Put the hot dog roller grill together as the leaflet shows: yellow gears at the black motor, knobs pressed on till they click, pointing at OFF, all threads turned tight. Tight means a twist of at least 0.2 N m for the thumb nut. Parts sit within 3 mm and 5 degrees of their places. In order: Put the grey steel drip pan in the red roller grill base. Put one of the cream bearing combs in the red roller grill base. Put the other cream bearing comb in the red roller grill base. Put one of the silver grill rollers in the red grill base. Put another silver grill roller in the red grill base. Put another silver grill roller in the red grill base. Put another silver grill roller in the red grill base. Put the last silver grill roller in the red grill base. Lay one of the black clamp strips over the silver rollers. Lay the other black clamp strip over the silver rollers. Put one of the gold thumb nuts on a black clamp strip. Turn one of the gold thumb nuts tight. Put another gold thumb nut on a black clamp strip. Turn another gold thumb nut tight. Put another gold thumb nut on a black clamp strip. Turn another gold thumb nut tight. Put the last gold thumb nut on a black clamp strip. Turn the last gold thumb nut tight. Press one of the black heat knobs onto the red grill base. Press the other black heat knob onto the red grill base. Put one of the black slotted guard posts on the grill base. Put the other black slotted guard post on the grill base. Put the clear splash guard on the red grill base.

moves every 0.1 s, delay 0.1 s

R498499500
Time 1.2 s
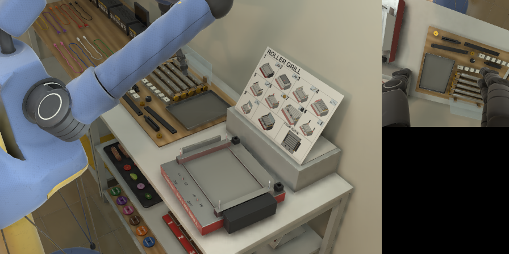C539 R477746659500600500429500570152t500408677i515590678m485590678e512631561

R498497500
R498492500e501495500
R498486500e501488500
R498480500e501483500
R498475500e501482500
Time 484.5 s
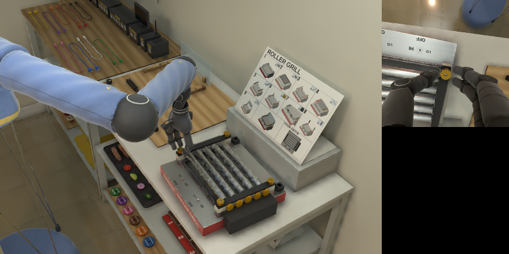C539 R489787570500600500442500582029t500473677i515525678m485525678e461671472

R499499500502500500500t500510500i500490500m500490500
R499499499503500501500t500503499i500497499m500498499
Rt500511496i500491497m500492497
R498499501t500500499i500499500m500494500
R498499501500501500500t500499501i500501501m500497501
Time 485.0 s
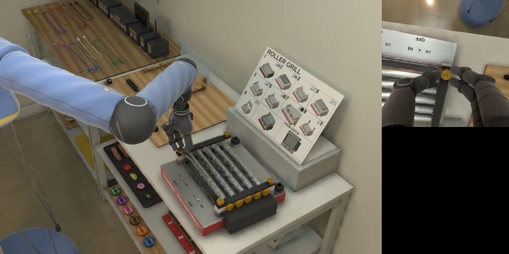C539 R489788570499600502442497582017t500479676i515519677m485518677e460671470

R498498501500502500500t500503499i500498499m500501500
R498499500500509500500t500513496i500491497m500495497
R498499500500518500500t500515494i500490496m500493496
R497498500500530500500t500511496i500493498m500495498e499499498
R497498501500540500500t500514495i500491497m500494498
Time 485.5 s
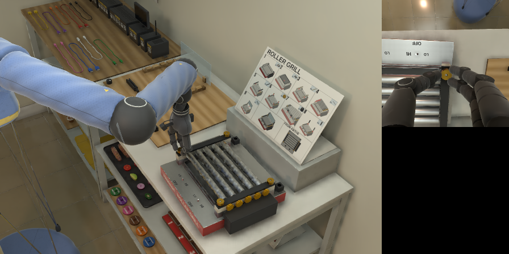C539 R489788570499600503466497594013t500481675i515517677m485516676e460671469

R497498501500545500500t500515493i500490496m500491496
R497498501500546500500t500519491i500489495m500488495
R498498502501547500500t500521490i500489495m500484493
R499498502501547500500i500491497m500482493e499499498
R500498501500533500500t500521491i500494498m500479492
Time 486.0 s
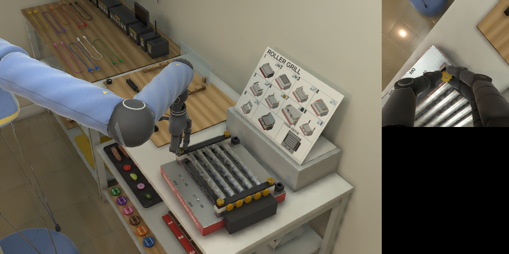C539 R487788570502600503548497587009t500482675i515509674m485520677e459672469

R501497501500515500500i500497499m500478491
hold
Rt500521490i500499500m500477491
Rt500519491m500479492
R502497500499501500500t500509497i500499500m500490497
R502495501498501501500t500499500i500500499m500501500
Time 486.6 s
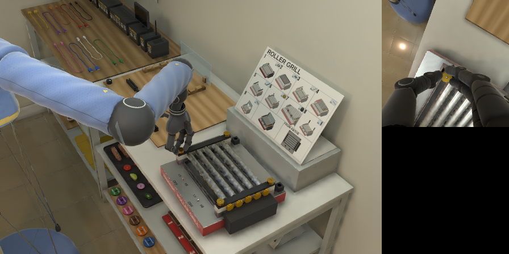C539 R487788570502600502559497581009t500482675i515508675m485520677e460672470

R502495501498497501500t500498500i500502500m500501500
R502496500499491500500t500498500i500504500m500503500
R502496499500480500500t500498499i500505500m500504499
R502497498500469500500t500498499i500505500
R501499498500463499500i500505501m500501500
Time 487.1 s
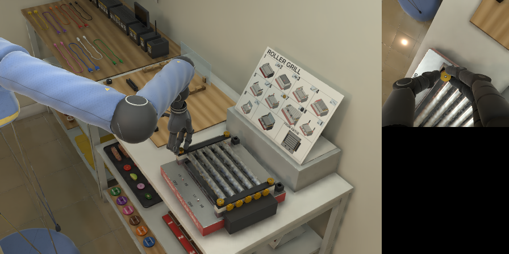C539 R488787570500600501540500592017t500478675i515511674m485523677e460672471

R500499500500461499500
R500500500499461499500t500501500m500499500e501497501
R500500500499461499500m500499500
R499499500500473500500
R499499500500489500500
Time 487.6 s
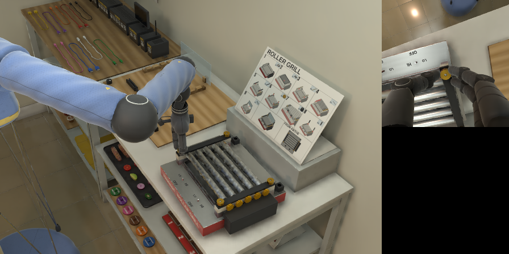C539 R488787570500600500471500596020t500477675i515516675m485524677e461671471

Ri500498499
Ri500497499
R498499500t500498502i500505503m500500501
R498499500501500500500t500506502m500492501
R499499499502500501500i500504502m500493501
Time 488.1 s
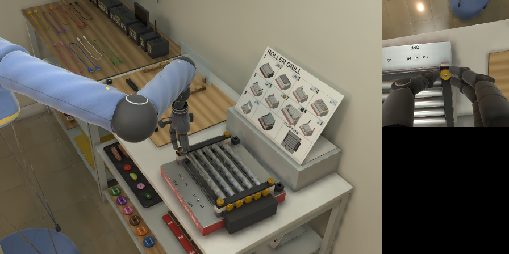C539 R488787570500600501466499594021t500477676i515519678m485522678e460671471

R499499500502500501500t500507497i500494498m500494498
Rt500512494i500488496m500493496
R498499501501501500500t500519490i500483494m500488494
Rt500521490i500483494m500487495
R498498501500506500500i500484494m500489495
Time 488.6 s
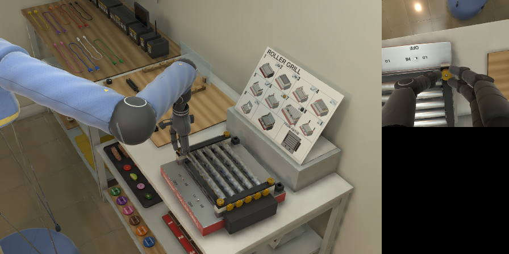C539 R488788570499600503467497594012t500481675i515516677m485515676e460671469

R498498501500514500500t500522490i500483493m500487495
R497498501500527499500
R497498501500540499500i500484494
R497498501500546500500e499500498
R498498502500548500500
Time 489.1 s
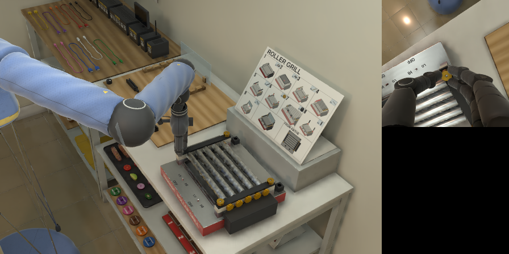C539 R488788570501600503521497598012t500481675i515513676m485518677e459672469

R499498502500544500500i500487495m500483493
R500498501500527500500i500492496m500481492
R501498500501510500500
R501498500501503500500i500496498m500479492
hold
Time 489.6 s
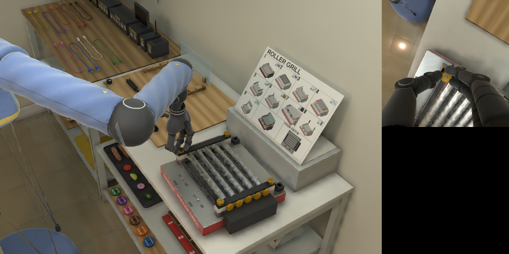C539 R487788570502600503558497581009t500482675i515508675m485519677e459673469

hold
Rt500515494i500497499m500485495
Rt500504499i500499500m500495499
Rt500499500i500501500m500501500
Rt500498500i500503500m500502500
Rt500497500i500504500m500503500
Rt500496500i500507501m500504500
Rt500489500i500520502m500511500
Rt500491500i500525503m500512500
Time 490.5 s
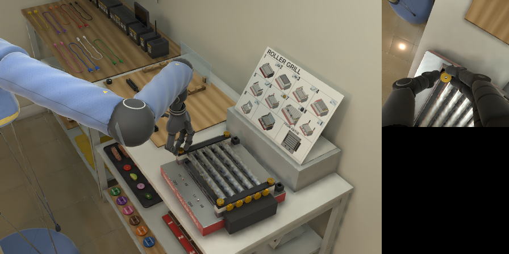C539 R487788571502600503559497581022t500475676i515514676m485525678e459673469

Rt500494500i500523502m500506500
Ri500508501m500500501
R498494500t500500501i500500501
R498482501i500496500m500498500
R496471505i500497500
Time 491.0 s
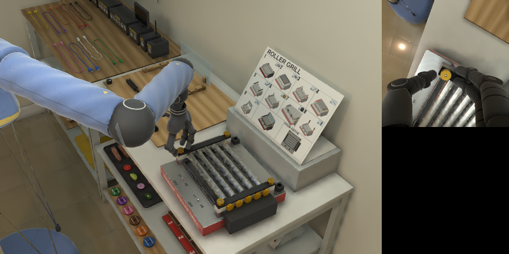C539 R488785570502600503559496580039t500469677i515531678m485530678e459672468

R492470516499499500500e507487510
R488475531499498500500e515486525
R484484546499497500500e521490538
R480493555499497501500e524496548
R479499559499497501500e523501552
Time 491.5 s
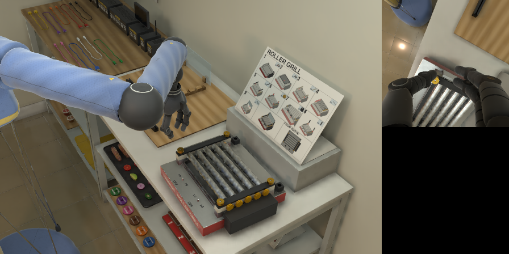C539 R481775589502600502556497583038t500469677i515530678m485530678e467667484

R478503559500497500500e523490557
R477507558500496500500
R477508558500496500500
R477511557500497500500
R479512557500497500500
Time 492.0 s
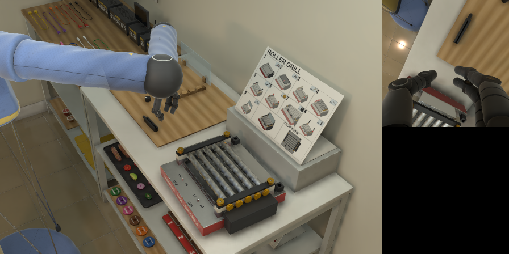C539 R470779620501600501551499586038t500469677i515530678m485530678e477666517

R479513557500497500500
R478514556501497500500
R478515556501497500500
R479515556500496500500
R478516556500496500500
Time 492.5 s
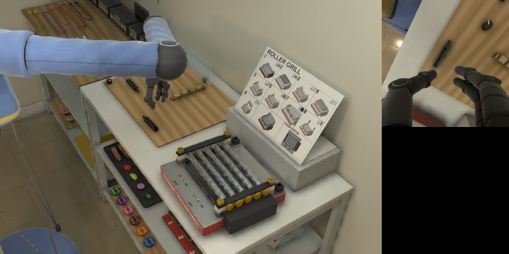C539 R459788651500600500546500589038t500469677i515530678m485530678e478674550

R478516556501497500500e493469570
R479517556501497500500
R480515558501497499500
R479518553500497500500
R483515547501497500500e484514547
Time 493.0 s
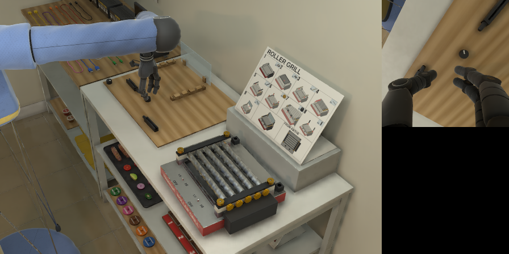C539 R448798681500600499540501591038t500469677i515530678m485530678e471671585

R487512535e487510534
R490507524501499499500e490508524
R494502511
R497499503501499500500
hold
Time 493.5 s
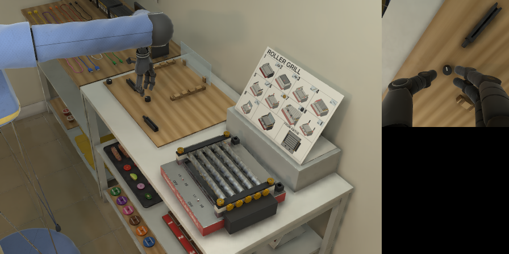C539 R444802693500600500538500592038t500469677i515530678m485530678e467674596

R499499499
hold
hold
hold
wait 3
R499499500500499500500
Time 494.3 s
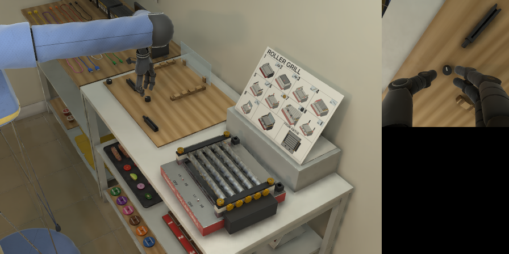C539 R444802692500600500538500593038t500469677i515530678m485530678e467674596

R501502500500491499500
R503507500500483499500
R503514500500481500500
R503520500500483500500
R501521500500490499500e496509507
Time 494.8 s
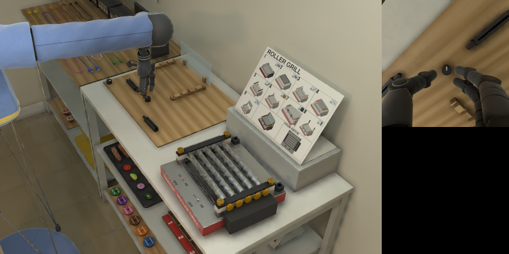C539 R446807692500600500515500599038t500469677i515530678m485530678e466676597

R499518500
R499509500
R499502500500500500500
hold
hold
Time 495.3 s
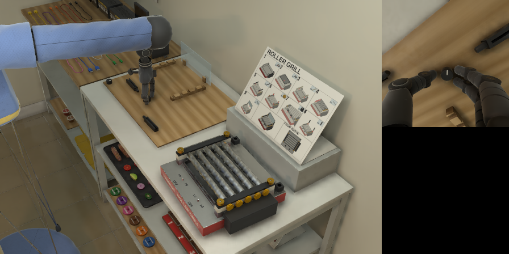C539 R447814692500600500509500600038t500469677i515530678m485530678e465678599

hold
Rt500509500i500492500m500492500
Rt500513500i500489500m500489500
Ri500489500m500488500
Ri500495500m500495500
Rt500502499i500499500m500499500
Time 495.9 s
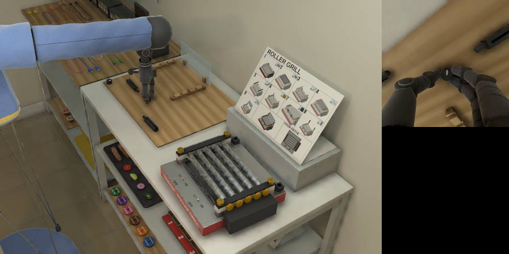C539 R447813692500600500510500600020t500479678i515522679m485521679e465678599

Rt500511495i500493497m500494497
Rt500518492i500487495m500488495
Rt500520491i500484494m500486494
R499490498t500520492i500484494m500485495
R500473495t500520491i500483493m500485494
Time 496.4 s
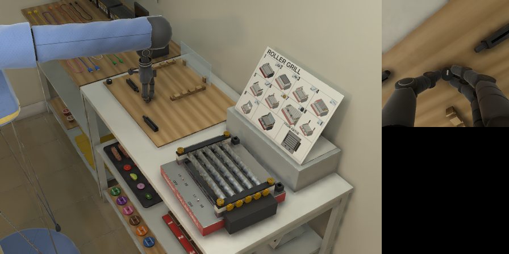C539 R447812692500600500509500600017t500481676i515522678m485519677e466677598

R504460485500498500500t500520491i500482493e510476481
R509457469500496500500e515470469
R515460456500496500500e517471455
R518465448500495500500
R519471444499494500500
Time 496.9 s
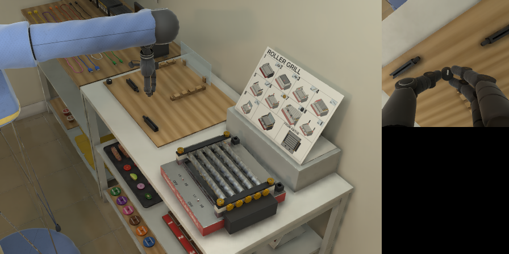C539 R453791674501600501503499600016t500481676i515522678m485519677e474662578

R519479440498494501500e512483442
R520480440499494501500e509483439
R520483440499494500500e506486439
R520485439499494500500e503490439
R521486439499494500500e500492439
